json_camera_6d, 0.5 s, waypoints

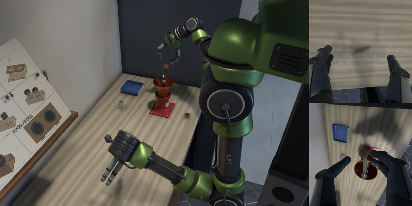R 62 -224 1504, -25 71 66, 96 26 8, 46, tips 0 -32 145, 12 31 146, -12 31 146. L -134 230 1070, -34 63 70, 46 -54 71, 126, tips 0 75 145, 12 -74 147, -12 -74 147. Base. Camera 976, 1 -80 -60
{"right": {"position": [0.062, -0.224, 1.504], "rotation": [0.118, -0.651, 0.750, 0.961, 0.265, 0.079], "gripper": 0.046, "thumb": [0.000, -0.032, 0.145], "index": [0.012, 0.031, 0.146], "middle": [-0.012, 0.031, 0.146]}, "left": {"position": [-0.134, 0.230, 1.070], "rotation": [-0.822, -0.560, 0.104, 0.456, -0.536, 0.711], "gripper": 0.126, "thumb": [0.000, 0.075, 0.145], "index": [0.012, -0.074, 0.147], "middle": [-0.012, -0.074, 0.147]}, "base": [0.000, 0.000, 0.000]}

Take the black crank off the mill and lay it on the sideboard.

{"right": {"position": [0.060, -0.199, 1.523], "rotation": [0.109, -0.658, 0.745, 0.964, 0.252, 0.082], "gripper": 0.032, "thumb": [0.000, -0.024, 0.145], "index": [0.012, 0.023, 0.146], "middle": [-0.012, 0.024, 0.146]}, "left": {"position": [-0.135, 0.230, 1.070], "rotation": [-0.822, -0.560, 0.104, 0.456, -0.537, 0.710], "gripper": 0.126, "thumb": [0.000, 0.075, 0.145], "index": [0.012, -0.074, 0.147], "middle": [-0.012, -0.074, 0.147]}, "base": [0.000, 0.000, 0.000]}
